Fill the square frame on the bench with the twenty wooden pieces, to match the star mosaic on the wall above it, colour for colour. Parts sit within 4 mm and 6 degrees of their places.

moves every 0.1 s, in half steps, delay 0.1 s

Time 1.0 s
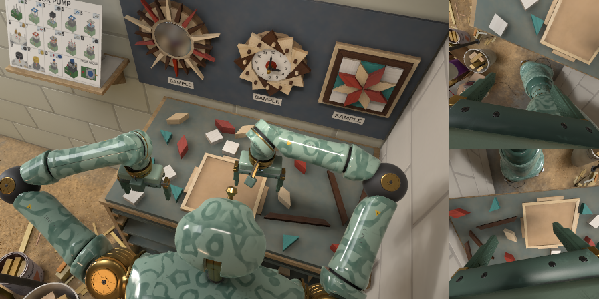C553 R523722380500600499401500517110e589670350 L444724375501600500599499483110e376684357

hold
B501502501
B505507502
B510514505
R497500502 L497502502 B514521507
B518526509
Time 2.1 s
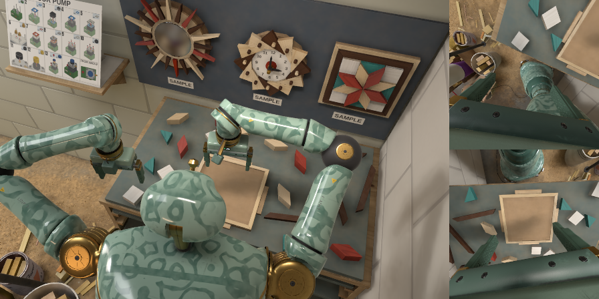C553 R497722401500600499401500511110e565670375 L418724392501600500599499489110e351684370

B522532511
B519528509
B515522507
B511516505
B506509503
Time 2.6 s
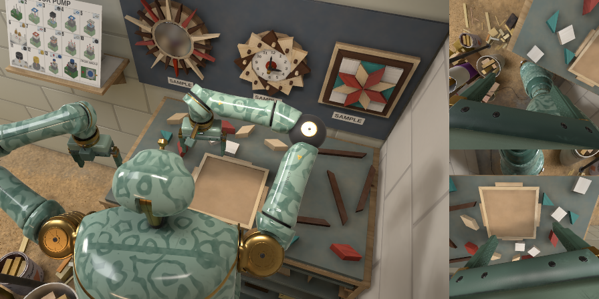C553 R481722413500600499400500508110e550670388 L403724401501600499600499492110e337684377

hold
hold
hold
R500500500
hold
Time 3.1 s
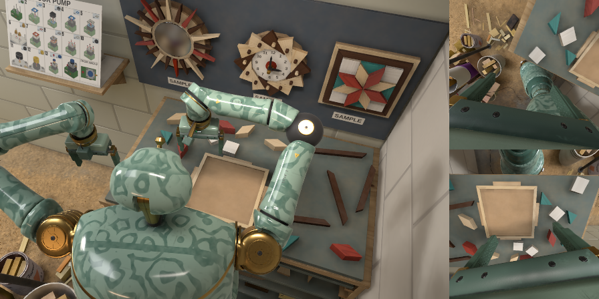C553 R481722413500600499400500508110e549670389 L403724401501600500600499492110e336684377

hold
hold
R508500498500506500460
R518500499500512500460
R532498500500522500460
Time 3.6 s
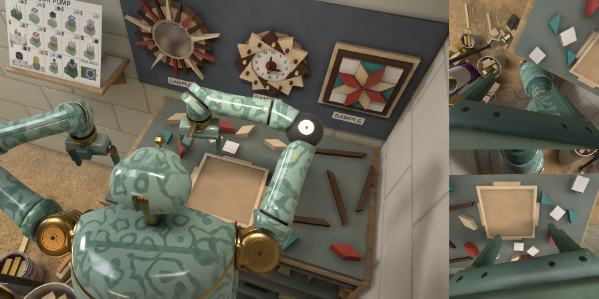C553 R483722413500600499401500512070e551670388 L402724401501600500600499492110e336684377

R547498501500532500463
R553498500500538500500
R555498499500540500500
R556500498500538500500
R557500499500538500500
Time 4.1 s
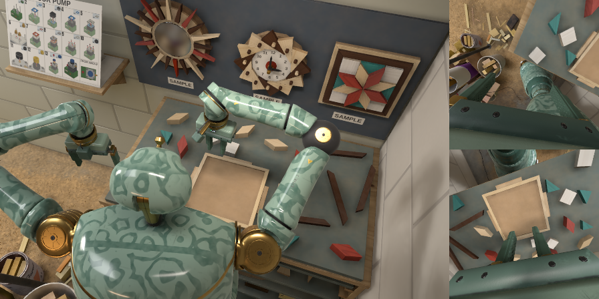C553 R496722413499600499410500544033e562672382 L403724401501600500600499492110e336684377

R556498500500540500500
R556498500499540498500
R556500500499540498500
R556500500500538500500
R557498499502538499500
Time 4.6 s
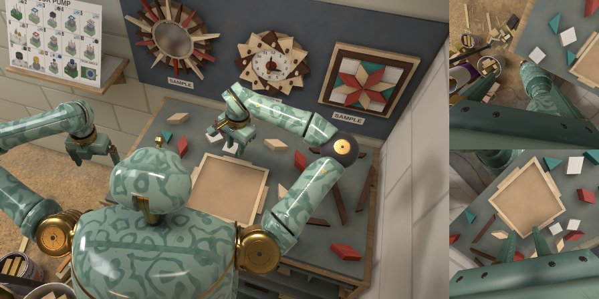C553 R513722414499600500434500575033e572674375 L403724401501600500600499492110e336684377

R556498498499538498500
R555500499499540498500
R554500501500540500500
R556500500500538500500
R557498499502538499500
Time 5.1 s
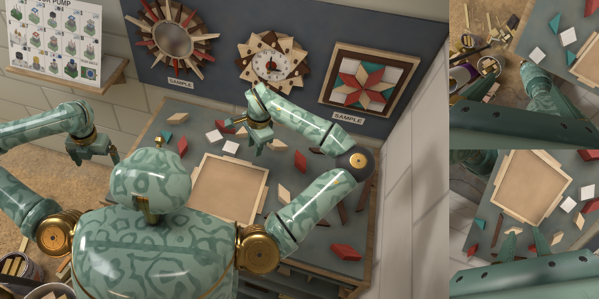C553 R526722414499600499462500592033e580678367 L403724401501600500600499492110e336684377

R555498499502540499500
R556500500499540498500
R556500500499538498500
R556498500500540500500
R556498500500540500500
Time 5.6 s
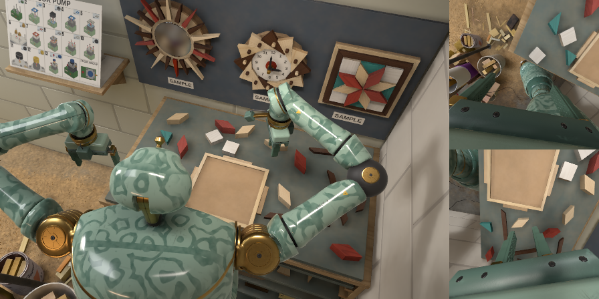C553 R542722414499600500502500600033e586681359 L403724401501600500600499492110e336684377

R556500500500538500500
R556500500499538498500
R556498500499540498500
R555498499500540500500
R556500498502538499500
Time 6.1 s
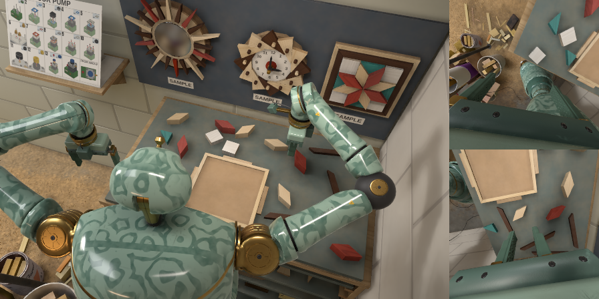C553 R556722414499600499534501594033e590685353 L403724401501600500600499492110e336684377

R556500500501538497500
R556502500499540498500
R556508500500540500500
R556520500500538500500
R556542500499538498500
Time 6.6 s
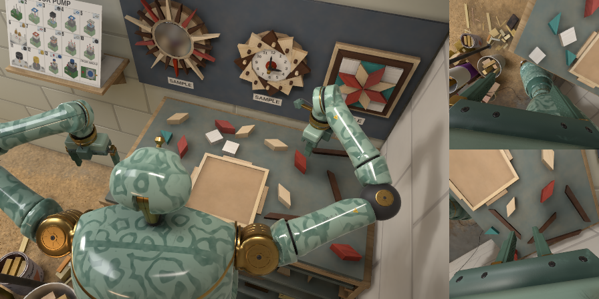C553 R571724414499600500565501576033e593688348 L403724401501600500600499492110e336684377

R556562500499538498500
R556580500502540499500
R556590500502540499500
R555594499500538500500
R555596499500538500500
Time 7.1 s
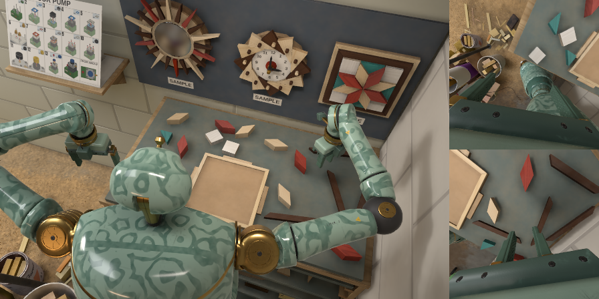C553 R585745414500600499588501548033e596699343 L403724401501600500600499492110e336684377

R556596500502540499500
R556596500502540499500
R553584500502538499500e503514501
R549570502502534499500
R536546502502526499500
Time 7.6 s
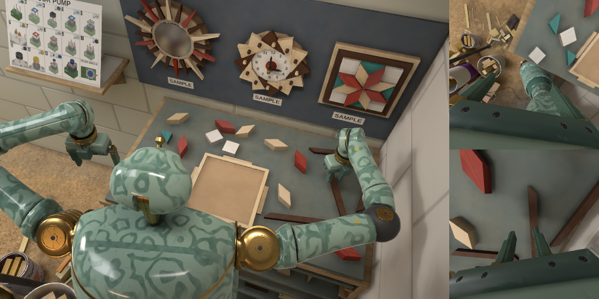C553 R600769414500600500599501515033e596704343 L403724401501600500600499492110e336684377

R523530500500516500500
R512512500500508500500
hold
R500498500502500499500
hold
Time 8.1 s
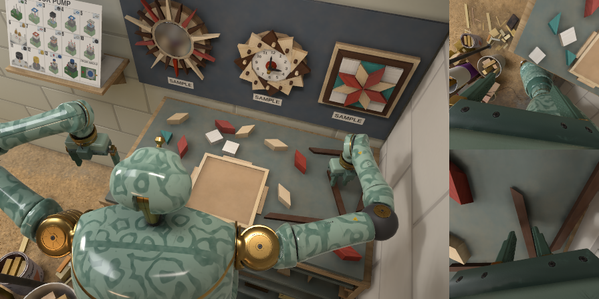C553 R603773414500600500600500506033e596705344 L403724401501600500600499492110e336684377

hold
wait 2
R502514499
R503530498
R503536498
R502532499
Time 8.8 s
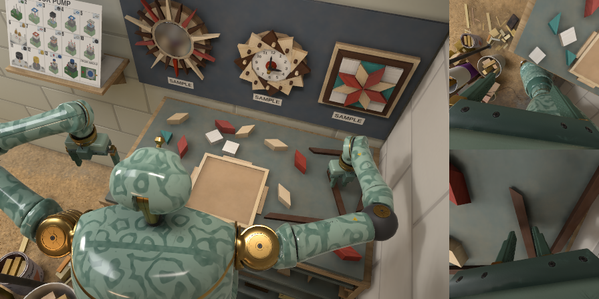C553 R603777414500600500600500507033e596706344 L403724401501600500600499492110e336684377

R499526498
R497520499
R500512500
R500504500
hold
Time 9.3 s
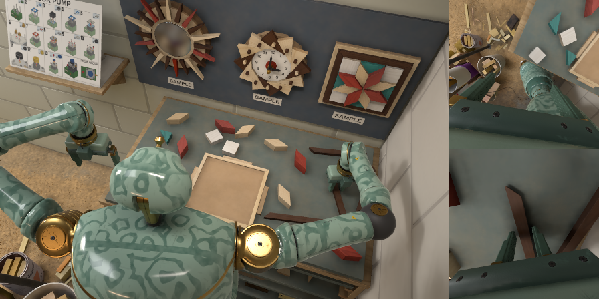C553 R604783414500600500600500507033e596707345 L403724401501600500600499492110e336684377

R500500500500500500467
hold
hold
hold
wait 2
R496488498
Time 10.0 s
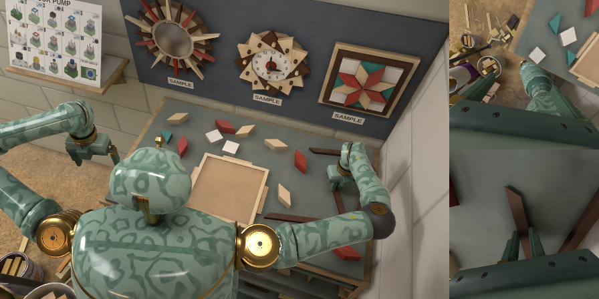C553 R603783414500600500600500507020e596707345 L403724401501600500600499492110e336684377

R492476498500498500500
R476456495500492500500
R457442490500488500500
R432448486500480500500
R413464481500474500500
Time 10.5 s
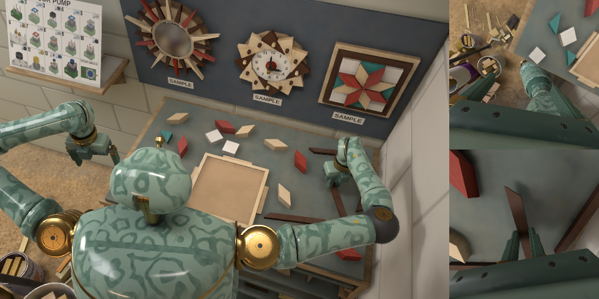C553 R595772413500600500599500516020e597706341 L403724401501600500600499492110e336684377

R400480479498472501500
R393492479498470501500
R391498480498468501500
R390500478499468503500e498488520
R392500477499468503500
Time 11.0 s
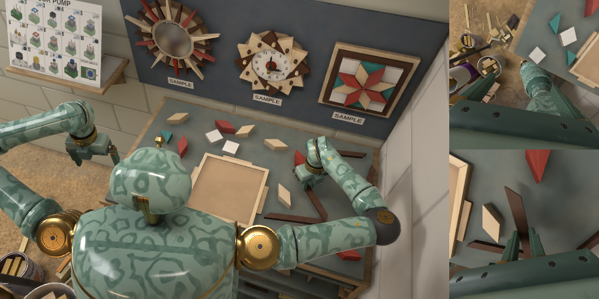C553 R565770407500600500589500545020e597705342 L403724401501600500600499492110e336684377

R392500477499468503500
R390500478498468501500
R390500478498470501500
R392500477499470503500
R392500477499468503500e471482570
